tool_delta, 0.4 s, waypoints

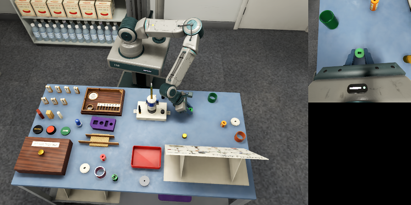R 206 1205 714, 61 79 -5, -8 0 -100, 26. Base. Camera 1234, 0 84 54, 100 0 0

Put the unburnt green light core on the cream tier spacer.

R549504364471500537474 B500500500
